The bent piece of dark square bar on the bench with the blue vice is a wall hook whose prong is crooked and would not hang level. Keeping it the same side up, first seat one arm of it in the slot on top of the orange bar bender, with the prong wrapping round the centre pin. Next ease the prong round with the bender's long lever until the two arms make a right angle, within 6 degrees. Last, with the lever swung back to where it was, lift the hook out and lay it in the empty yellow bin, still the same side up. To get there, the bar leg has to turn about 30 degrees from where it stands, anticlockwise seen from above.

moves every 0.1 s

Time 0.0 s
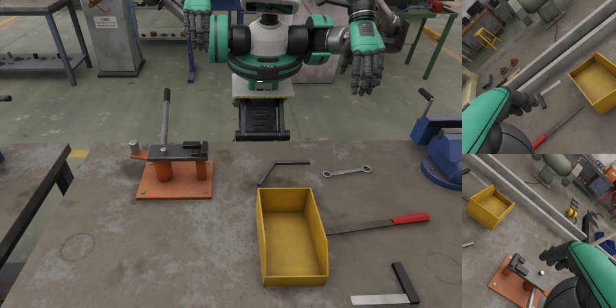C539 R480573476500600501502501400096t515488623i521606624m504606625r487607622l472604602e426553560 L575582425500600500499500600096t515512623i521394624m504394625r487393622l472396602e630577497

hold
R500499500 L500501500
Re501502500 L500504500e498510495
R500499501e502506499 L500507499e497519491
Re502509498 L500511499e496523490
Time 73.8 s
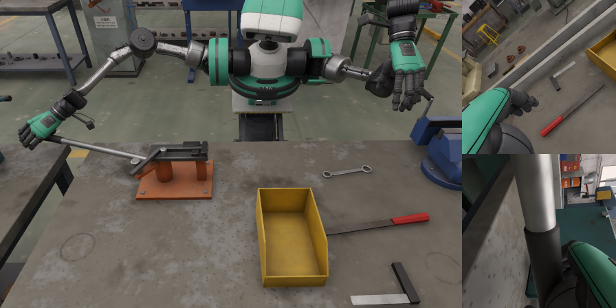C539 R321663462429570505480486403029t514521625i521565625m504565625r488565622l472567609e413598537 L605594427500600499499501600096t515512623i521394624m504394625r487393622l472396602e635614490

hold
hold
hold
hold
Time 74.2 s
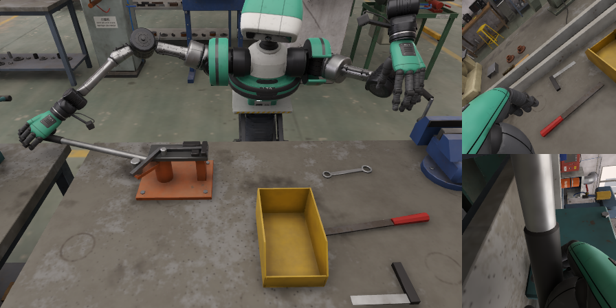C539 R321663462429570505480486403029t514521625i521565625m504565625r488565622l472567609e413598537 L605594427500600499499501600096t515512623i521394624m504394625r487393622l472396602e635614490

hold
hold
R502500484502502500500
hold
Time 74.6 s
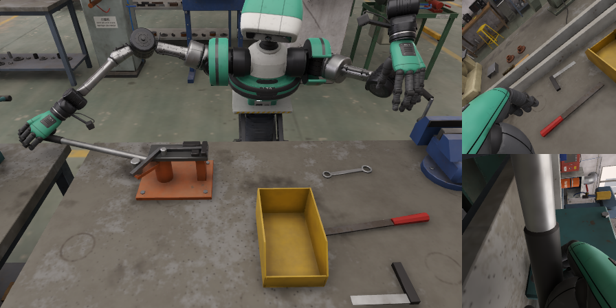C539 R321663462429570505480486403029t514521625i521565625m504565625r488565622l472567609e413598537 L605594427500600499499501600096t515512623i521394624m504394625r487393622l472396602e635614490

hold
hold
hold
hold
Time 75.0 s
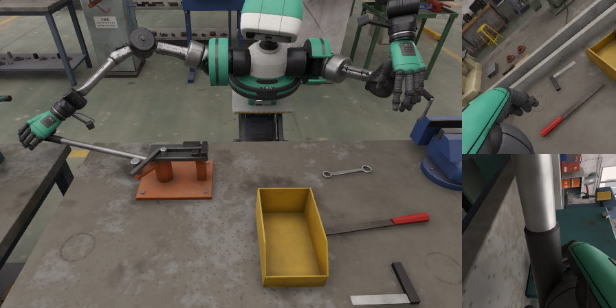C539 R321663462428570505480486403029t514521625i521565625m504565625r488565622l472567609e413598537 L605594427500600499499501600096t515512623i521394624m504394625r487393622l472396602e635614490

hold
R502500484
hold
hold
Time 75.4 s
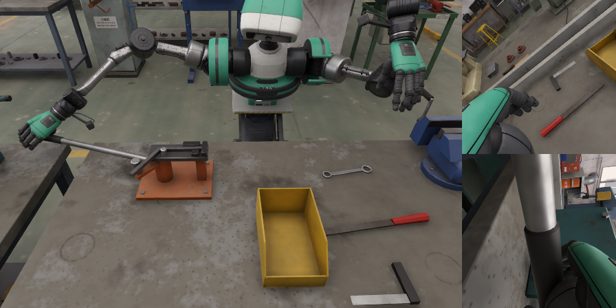C539 R321663462428570505480486403029t514521625i521565625m504565625r488565622l472567609e413598537 L605594427500600499499501600096t515512623i521394624m504394625r487393622l472396602e635614490

hold
hold
R502500483
hold
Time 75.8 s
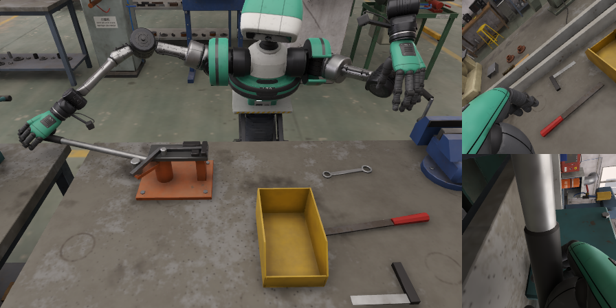C539 R321663462428570505480486403029t514521625i521565625m504565625r488565622l472567609e413598536 L605594427500600499499501600096t515512623i521394624m504394625r487393622l472396602e635614490

hold
hold
hold
hold
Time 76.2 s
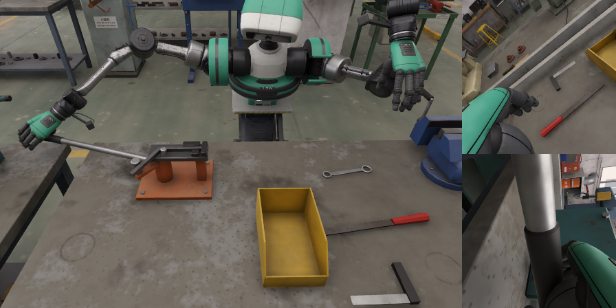C539 R321663462428570505480486403029t514521625i521565625m504565625r488565622l472567609e413598537 L605594427500600499499501600096t515512623i521394624m504394625r487393622l472396602e635614490

hold
hold
hold
hold
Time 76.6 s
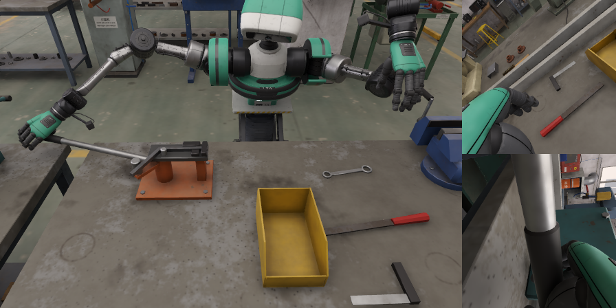C539 R321663462428570505480486403029t514521625i521565625m504565625r488565622l472567609e413598536 L605594427500600499499501600096t515512623i521394624m504394625r487393622l472396602e635614490

hold
hold
hold
hold
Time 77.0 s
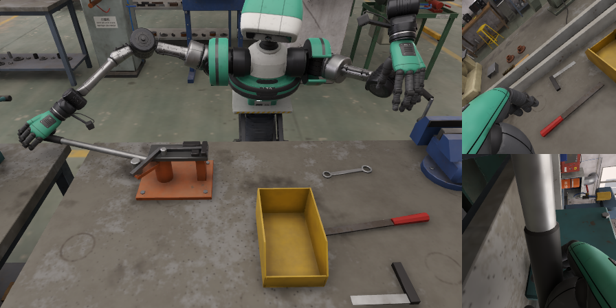C539 R321663462428570505480486403029t514521625i521565625m504565625r488565622l472567609e413598536 L605594427500600499499501600096t515512623i521394624m504394625r487393622l472396602e635614490

hold
hold
R502500483501502500500
hold
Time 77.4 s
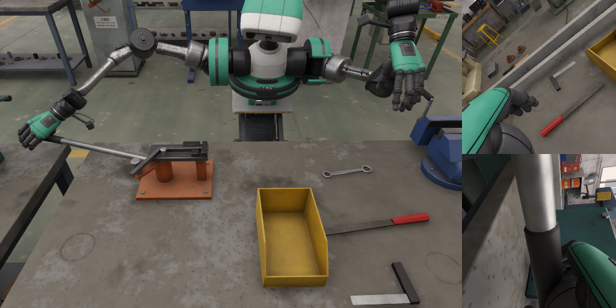C539 R321663462428570504480486403029t514520625i521565625m504565625r488565622l472567609e413598537 L605594427500600499499501600096t515512623i521394624m504394625r487393622l472396602e635614490

hold
hold
hold
hold
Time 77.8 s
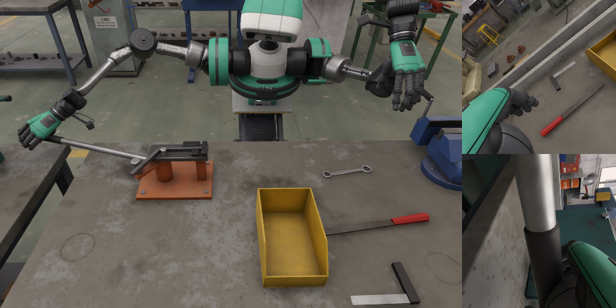C539 R321663462428570504480486403029t514520625i521565625m504565625r488565622l472567609e413599537 L605594427500600499499501600096t515512623i521394624m504394625r487393622l472396602e635614490

hold
hold
hold
hold
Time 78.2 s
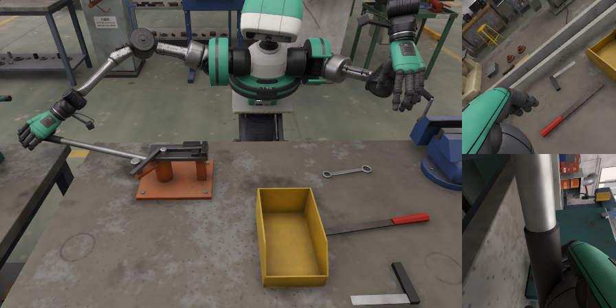C539 R321663462428570504480486403029t514520625i521565625m504565625r488565622l472567609e413599537 L605594427500600499499501600096t515512623i521394624m504394625r487393622l472396602e635614490

hold
hold
hold
hold
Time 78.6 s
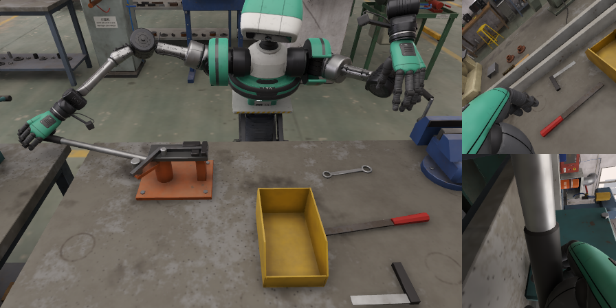C539 R321663462428570504480486403029t514520625i521565625m504565625r488565622l472567609e413599537 L605594427500600499499501600096t515512623i521394624m504394625r487393622l472396602e635614490

Re505493485
hold
R502500483
hold
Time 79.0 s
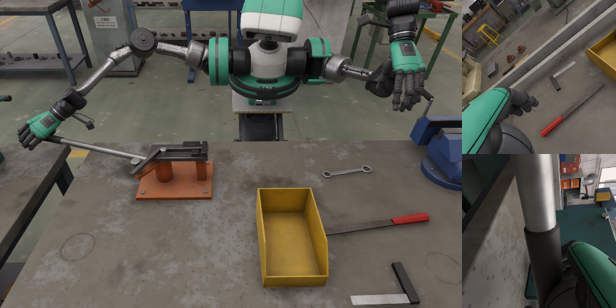C539 R321663462428570504480486403029t514520625i521565625m504565625r488565622l472567609e413598536 L605594427500600499499501600096t515512623i521394624m504394625r487393622l472396602e635614490

hold
hold
R498505494501500500500t503530494i500504500m500504500r500504500l500504500
hold
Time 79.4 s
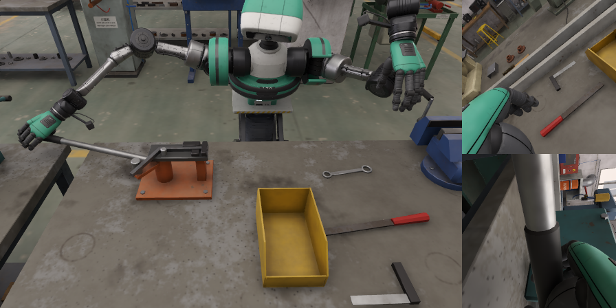C539 R321663462428570503481485403029t514520625i521565625m504565625r488565622l472567609e413599537 L605594427500600499499501600096t515512623i521394624m504394625r487393622l472396602e635614490

Rt504528494
hold
R499503492
R499502492502504500500t500509499i500496500m500496500r500496500l500496500
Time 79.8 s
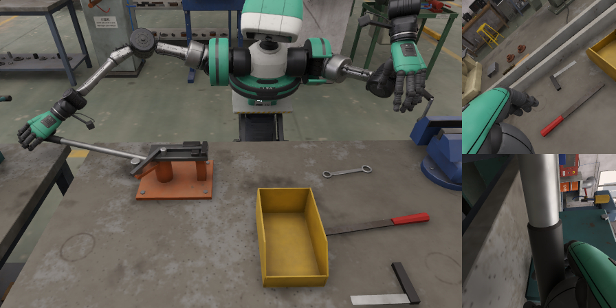C539 R321663462428570502482485403028t516526624i521569625m504569625r488569622l472571609e413598537 L605595426500600500498500600096t515512623i521394624m504394625r487393622l472396602e635614490

R502501489504507499500t500509498i500495499m500498499r500494500l500494500
R504500487505508499500t501522494i499489497m500495498
R504500486t504537486i499484494m500493497
R504500486t505541483i499484494m500492497
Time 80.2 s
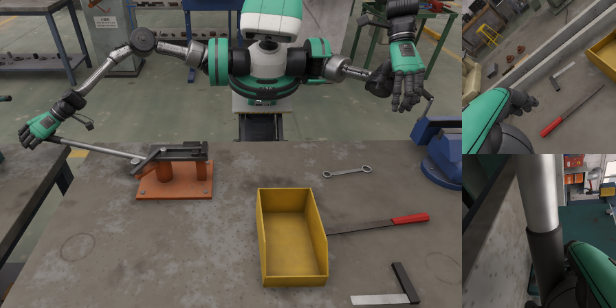C539 R321664463429570508477488403017t515528623i520557622m504563623r488563622l472565609e414596534 L604594426500600500499500600096t515512623i521394624m504394625r487393622l472396602e635614490

R503499485502503500500t504536485i500490496 L499503494
R504499482502502500500t503529488i500498499m500499499 L500503494
R504498480t502524492i500503502m500501501
Rt502520493i500505502m500503501
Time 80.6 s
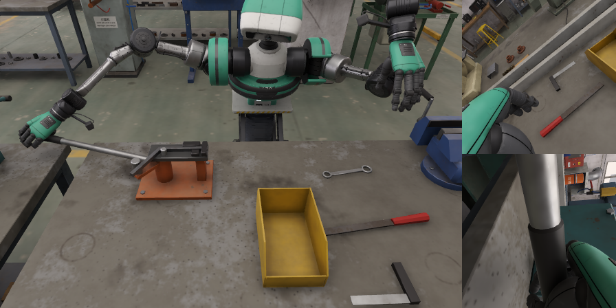C539 R321664463430571508477488403006t516533621i520549619m504559621r488563622l472565609e414596533 L605594427500600499499501600096t515512623i521394624m504394625r487393622l472396602e635614490

Rt502517495i500506503m500503502
Rt499497503i501514505m500505503r500502500l500502500
R504498482502503501500t499498504m500504503
Rt500503503
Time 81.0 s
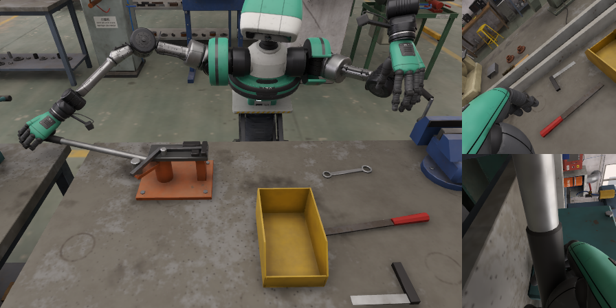C539 R321664462430571506479487403025t514522624i521560624m504563624r488564622l472566609e414596533 L605594427500600499499501600096t515512623i521394624m504394625r487393622l472396602e635614490

Rt502511501
Rt503518500
Rt504522499
Rt504525498
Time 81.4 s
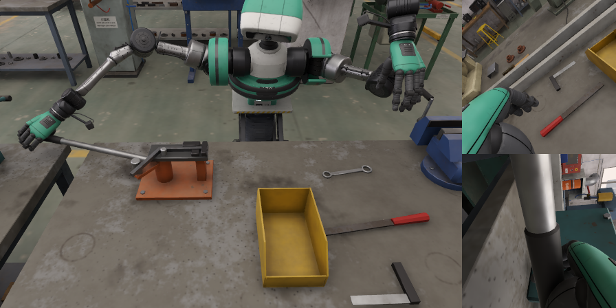C539 R321663461430571504481486403035t513515626i521565625m504564625r488565622l472567609e414596533 L605594427500600499499501600096t515512623i521394624m504394625r487393622l472396602e635614490

Rt504527497
Rt504528496
Rt505529496
Rt505529495
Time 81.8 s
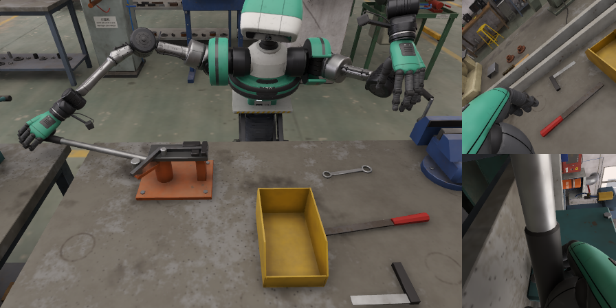C539 R321664462430571505480487403029t514520625i521565625m504564625r488565622l472567609e414596533 L605594427500600499499501600096t515512623i521394624m504394625r487393622l472396602e635614490

Rt504529495
R502500484t504528494
Rt504528494
Rt504528494
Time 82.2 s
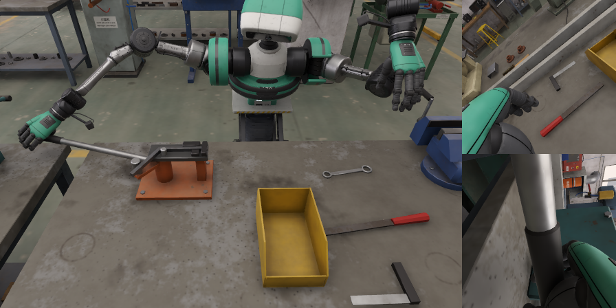C539 R321664462430571506479487403026t515523625i521565625m504564625r488565622l472567609e414596533 L605594427500600499499501600096t515512623i521394624m504394625r487393622l472396602e635614490

Rt503528494
hold
hold
Rt503528493
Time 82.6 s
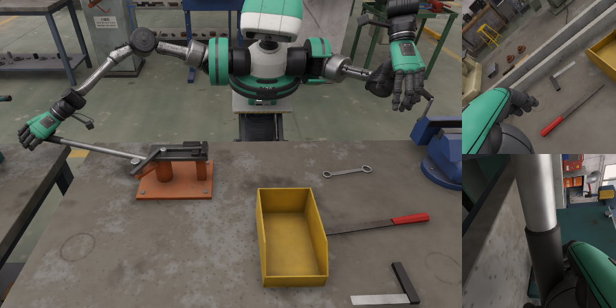C539 R321664462430571506479487403026t515523625i521565625m504564625r488565622l472567609e414596533 L605594427500600499499501600096t515512623i521394624m504394625r487393622l472396602e635614490

R502500483
Rt503528493
hold
hold
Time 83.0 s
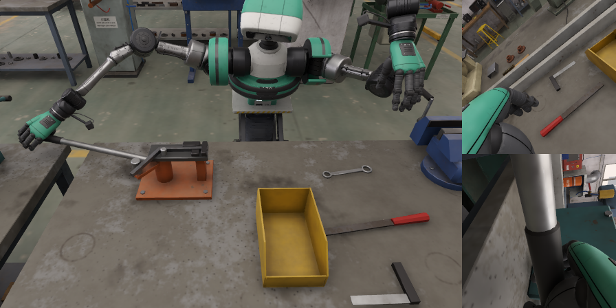C539 R321664462430571506479487403025t515525624i521565625m504564625r488565622l472567609e414596532 L605594427500600499499501600096t515512623i521394624m504394625r487393622l472396602e635614490

Rt502527494
hold
hold
hold
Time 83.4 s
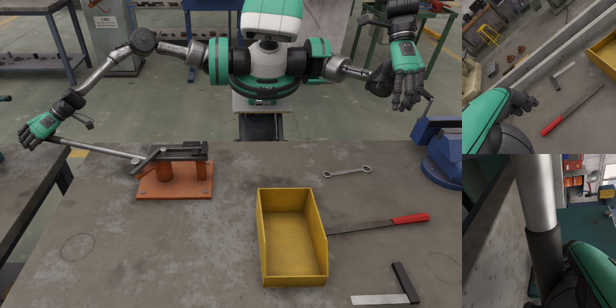C539 R321664462430571506479487403025t515524625i521565625m504564625r488565622l472567609e414596532 L605594427500600499499501600096t515512623i521394624m504394625r487393622l472396602e635614490

hold
hold
hold
hold
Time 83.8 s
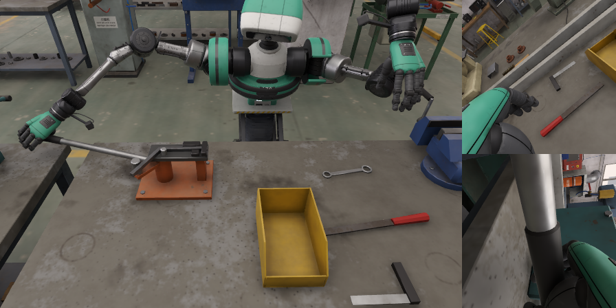C539 R321664462430571506479487403025t515524625i521565625m504564625r488565622l472567609e414596532 L605594427500600499499501600096t515512623i521394624m504394625r487393622l472396602e635614490

Rt502528494
hold
hold
Rt502529493
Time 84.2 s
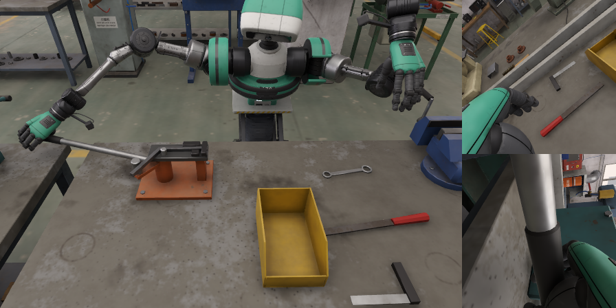C539 R321664462430571506479487403026t514524625i521565625m504564625r488565622l472567609e414596532 L605594427500600499499501600096t515512623i521394624m504394625r487393622l472396602e635614490

R502500482
hold
hold
Rt502529493
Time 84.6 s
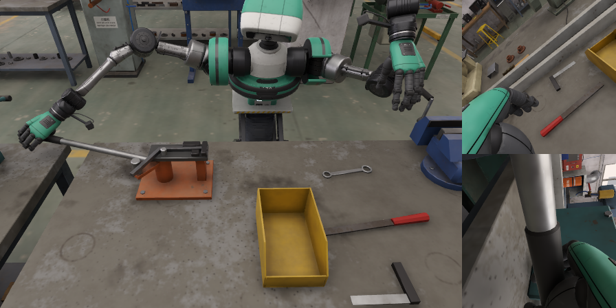C539 R321664462430571506479487403025t514524625i521565625m504564625r488565622l472567609e414596532 L605594427500600499499501600096t515512623i521394624m504394625r487393622l472396602e635614490

hold
hold
hold
Rt503530493
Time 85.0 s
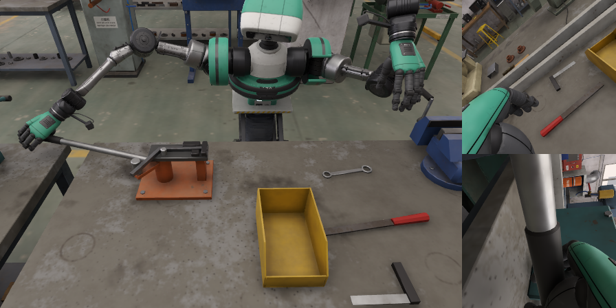C539 R321664462430571506479487403025t514524625i521565625m504564625r488565622l472567609e414596532 L605594427500600499499501600096t515512623i521394624m504394625r487393622l472396602e635614490

hold
Rt503530492
hold
hold
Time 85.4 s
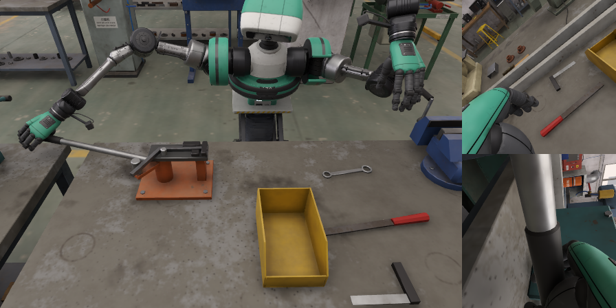C539 R321664462430571506479487403024t514525624i521565625m504564625r488565622l472567609e414596532 L605594427500600499499501600096t515512623i521394624m504394625r487393622l472396602e635614490

hold
hold
hold
hold
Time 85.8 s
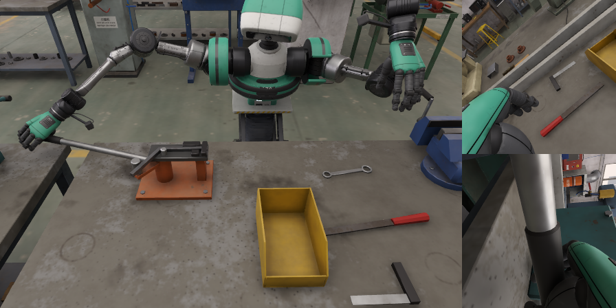C539 R321664462430571506479487403024t514525624i521565625m504564625r488565622l472567609e414596532 L605594427500600499499501600096t515512623i521394624m504394625r487393622l472396602e635614490

hold
hold
Rt503528493
hold
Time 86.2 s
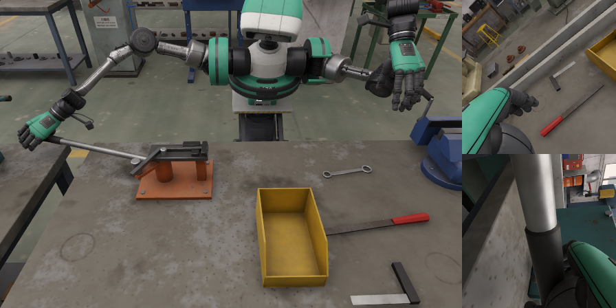C539 R321664462430571506479487403024t514525624i521565625m504564625r488565622l472567609e414596532 L605594427500600499499501600096t515512623i521394624m504394625r487393622l472396602e635614490

hold
hold
hold
hold
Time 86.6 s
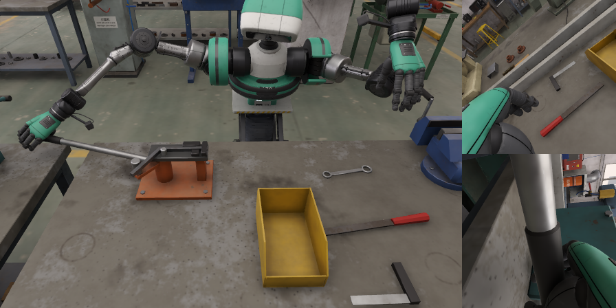C539 R321664462430571506479487403024t514525624i521565625m504564625r488565622l472567609e415596532 L605594427500600499499501600096t515512623i521394624m504394625r487393622l472396602e635614490

hold
hold
hold
hold
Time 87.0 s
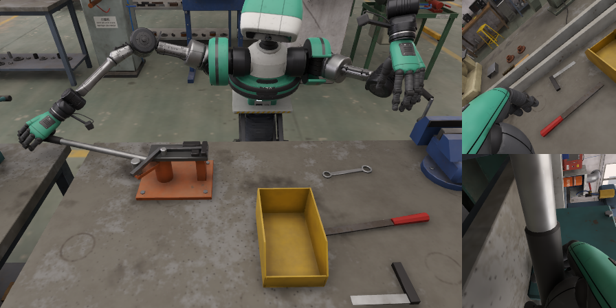C539 R321664462430571506479487403024t514525624i521565625m504564625r488565622l472567609e415596532 L605594427500600499499501600096t515512623i521394624m504394625r487393622l472396602e635614490

hold
hold
hold
hold
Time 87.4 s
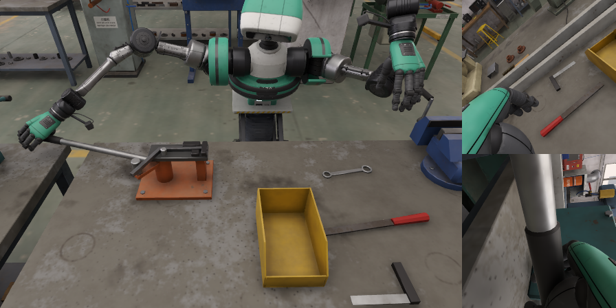C539 R321664462430571506479487403024t514525624i521565625m504564625r488565622l472567609e415596532 L605594427500600499499501600096t515512623i521394624m504394625r487393622l472396602e635614490

hold
hold
hold
hold
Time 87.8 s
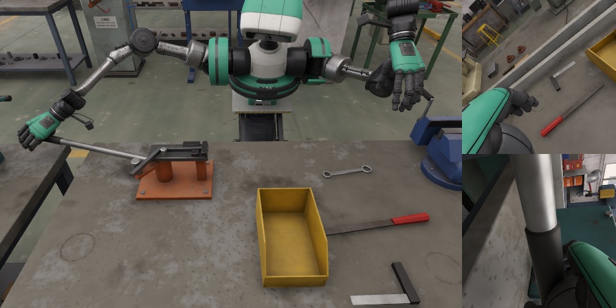C539 R321664462430571506478487403024t514525624i521565625m504564625r488565622l472567609e415596532 L605594427500600499499501600096t515512623i521394624m504394625r487393622l472396602e635614490

hold
hold
hold
hold
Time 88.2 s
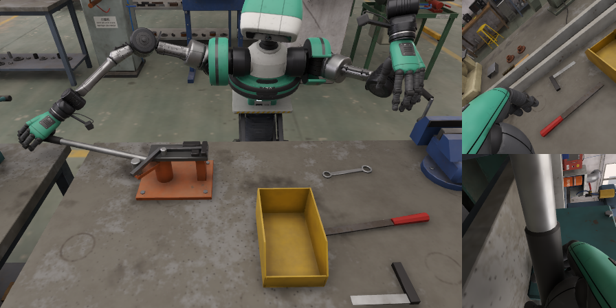C539 R321664462430571506478487403024t514525624i521565625m504564625r488565622l472567609e415596532 L605594427500600499499501600096t515512623i521394624m504394625r487393622l472396602e635614490

hold
hold
hold
hold
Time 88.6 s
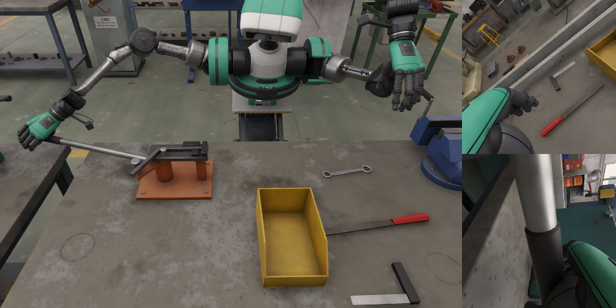C539 R321664462430571506478487403024t514525624i521565625m504564625r488565622l472567609e415596532 L605594427500600499499501600096t515512623i521394624m504394625r487393622l472396602e635614490

hold
hold
hold
hold
